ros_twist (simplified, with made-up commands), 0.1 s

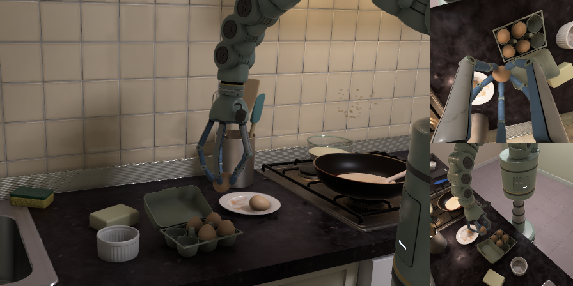R 498 -288 126, 3 11 -99, 85 -52 -3, 36, tips 0 -24 191, 22 -7 192, 15 20 191, -14 19 191, -22 -7 191. Camera 350 929 541, 13 -96 -26, -99 -15 4

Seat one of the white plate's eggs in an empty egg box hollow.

twist: {linear: {x: 0.128, y: 0.200, z: -0.007}, angular: {x: -0.06, y: 0.35, z: -0.43}}
gripper: {position: 0.022}
thumb: {thumb_x: 0.000, thumb_y: 0.000, thumb_z: 0.000}
index: {index_x: 0.000, index_y: 0.000, index_z: 0.000}
middle: {middle_x: 0.000, middle_y: 0.000, middle_z: 0.000}
ring: {ring_x: 0.007, ring_y: 0.010, ring_z: 0.004}
little: {little_x: 0.000, little_y: 0.000, little_z: 0.000}
